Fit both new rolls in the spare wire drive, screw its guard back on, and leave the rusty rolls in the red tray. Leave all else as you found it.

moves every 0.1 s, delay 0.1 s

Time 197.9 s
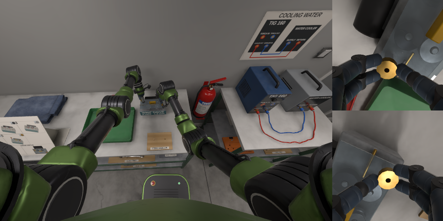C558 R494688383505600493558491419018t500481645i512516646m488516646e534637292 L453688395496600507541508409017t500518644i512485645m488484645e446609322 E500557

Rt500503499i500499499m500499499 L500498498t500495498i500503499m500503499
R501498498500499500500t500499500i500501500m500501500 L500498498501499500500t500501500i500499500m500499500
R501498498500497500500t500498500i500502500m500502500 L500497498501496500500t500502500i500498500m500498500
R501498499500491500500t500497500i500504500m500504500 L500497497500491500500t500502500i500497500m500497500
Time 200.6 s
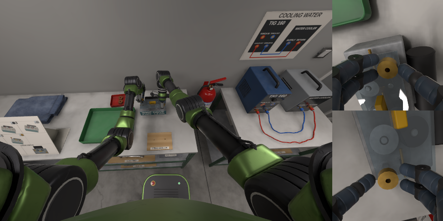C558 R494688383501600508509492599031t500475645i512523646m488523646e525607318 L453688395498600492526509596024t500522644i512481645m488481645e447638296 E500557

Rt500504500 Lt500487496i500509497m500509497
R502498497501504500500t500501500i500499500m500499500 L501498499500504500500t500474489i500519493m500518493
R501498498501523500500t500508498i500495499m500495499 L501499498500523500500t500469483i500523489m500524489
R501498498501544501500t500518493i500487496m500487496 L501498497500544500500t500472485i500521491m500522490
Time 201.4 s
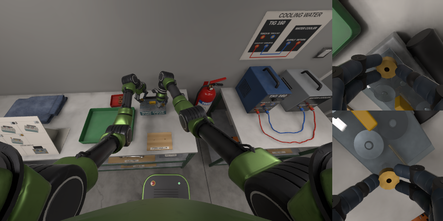C558 R494688383507600507569490572017t500482644i512516645m488516645e531622309 L453688395492599494580510559016t500518643i512485645m488485645e444633302 E500557

R501497500500573501500 L500498497500573498500t500478490i500517493m500516493
R501498500501573501500t500516493i500489496m500490496 L500498497500573499500t500479491i500516494m500515494
R502498500501573501500 L500498497499573499500
R502498499501573501500 L500498497499573499500t500480491i500515494
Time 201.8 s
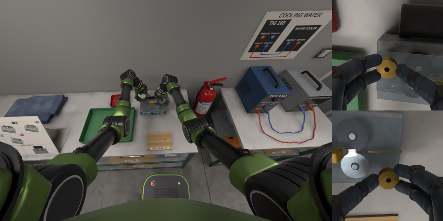C558 R494688383510599500599490500017t500482644i512516645m488516645e535632299 L453688395490599502598510482016t500518643i512485645m488485645e444624311 E500557

R502498499501573501500 L499498498499573499500m500514494
R502498499502569501500t500519492 L499498497499569499500t500480492
R501498500502550501500t500520492i500489496 L500498497499550499500
L501498497499529500500
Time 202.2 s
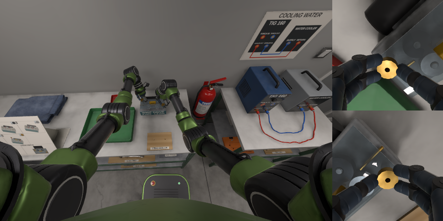C558 R494688383506600493570491429017t500481644i512515645m488515645e534637293 L453688395495600508556509417016t500519644i512485645m488486645e446612320 E500557

hold
L501498497
Rt500518492
L501498497500500500500
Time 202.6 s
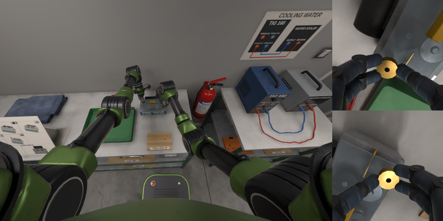C558 R494688383505600493558492419017t500482644i512516646m488515645e534637292 L453688395496600508541509409016t500519644i512485645m488485645e446610322 E500557

Rt500509497i500494498m500495499 Lt500490497i500507498m500507498
Rt500501500i500499500m500499500 L501498498500499500500t500501500i500501500m500501500
R502497498500498500500t500499500i500501500m500501500 L501498498500498500500t500501500i500499500m500499500
R502497498500496500500t500498500i500503500m500503500 L501498497500496500500t500502500i500497500m500498500
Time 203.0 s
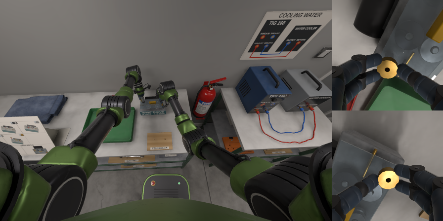C558 R494688383505600493558492419020t500480645i512517646m488516645e534637292 L453688395496600507542508410020t500521644i512484646m488484645e446609322 E500557

R501497498500483500500t500498500 L501497497500483500500
R501498498500464500500t500499499 L501497498501463500500
R501498498500445500500t500500499 L501497498501445500500m500500499
R500498498500435500500 L501498498500435500500
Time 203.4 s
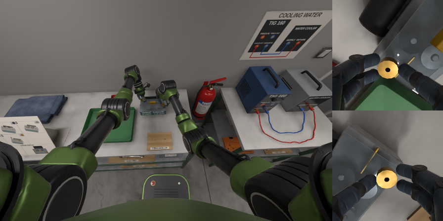C558 R495688383508600495581491442025t500477644i512520646m488519645e535636294 L453688395493600507569509428023t500522644i512482646m488482645e445615318 E500557

R499498499500431500500 L501498498500431500500
R500499499500430501500t500502500 L501498498500430499500t500500499
R500498499500429501500 L501499498500430499500
R500498498500429501500 L501499498501430499500
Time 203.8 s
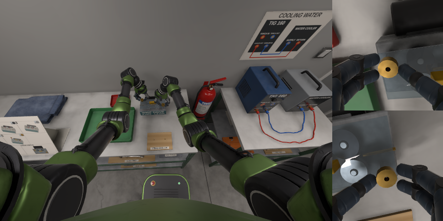C558 R495688383510599502598490516025t500478644i512520646m488519645e534630302 L453687395490600500599510497023t500523644i512482646m488482645e443627309 E500557

R501498498500429501500 L501499499501429499500
R501499498499430501500 L501499499501429500500t500499500
R501499498499430500500 L501500499501429500500
R501500498499430500500t500501499 L501500499501430500500
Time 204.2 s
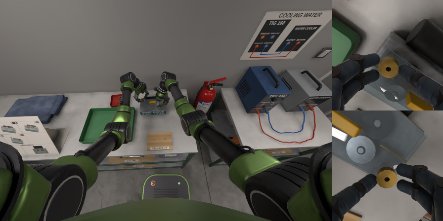C558 R495688383505599508557490581025t500478644i512520646m488519645e530618312 L452688395493599493571510570024t500523643i512482646m488482645e445635300 E500557

R501499497499441500500 L502500500502442500500
R501499496499462500500 L501500500502463500500t500499500
R501498496
hold
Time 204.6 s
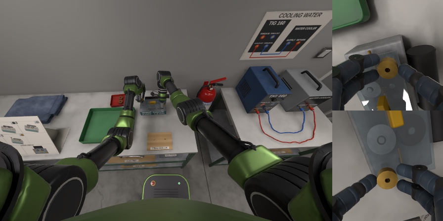C558 R495688383501600509509491599024t500478644i512520646m488519645e526609317 L453688395497600492528509596023t500522643i512482646m488482645e447638296 E500557

Lt500498500
L501499499500500500500
Rt500500502i500498501m500499501 Lt500500502i500501501m500500502
Rt500501502 L501498498t500498500i500502500m500501501
L501498498t500484494i500513495m500512496
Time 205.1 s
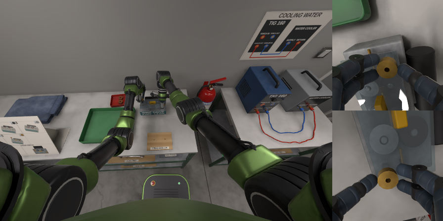C558 R494688383501600509508491599023t500478645i512519647m488519646e526609317 L453688395498600492527509596022t500521645i512482646m488482646e447638296 E500557

Rt500502500i500498500m500499500 Lt500471486i500523490m500522491
R501498497499504500500t500509497i500492498m500493498 L501499499500504500500t500472485i500522490m500521490
R501498497500523500500t500516493i500487495m500488496 L501498498499522500500t500474487i500521491m500519492
R501498498500545500500t500514494i500489496 L501498497499544500500t500476489i500519492m500518493
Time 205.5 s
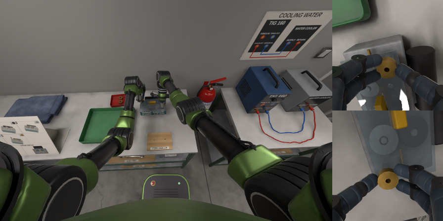C558 R494688383502600508515491599018t500481645i512515646m488516646e526609316 L453688395497600491533509594016t500518643i512485645m488485645e447637296 E500557

R501498498501561500500t500509497i500494498m500493498 L502498497500561500500t500477490i500519493
R501498499500569500500i500494498 L502498497500569499500t500478490i500518493m500517493
R500498498500572501500t500510497 L502498497500572499500t500479490i500517493m500515493
R500498499500573501500 L501498497500573498500t500480491i500516493m500514494
